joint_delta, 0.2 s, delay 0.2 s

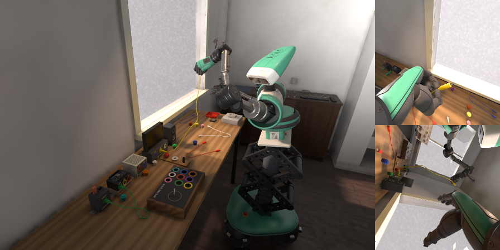R joints 15 55 7 113 139 -51 -134, 519 -214 295, 85 52 -13, -45 82 35, 96, tips 15 -12 123, 21 106 124, 4 106 125, -13 107 122, -28 104 102. L joints 137 52 -73 108 86 -98 111, 476 145 518, 38 -52 -77, -75 -65 7, 0, tips 17 -38 106, 19 -53 108, 7 -44 68, -10 -42 60, -22 -40 55. Torso joints 207. Base. Camera -20 1358 746, 40 -82 -41, -90 -43 0

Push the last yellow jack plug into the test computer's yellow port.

R504502495504497505503500t500500500i500500500m500500500r500500500l500500500 L498507501502501502496500t501496498i501506496m500500501r500500500l500500499 B512549521
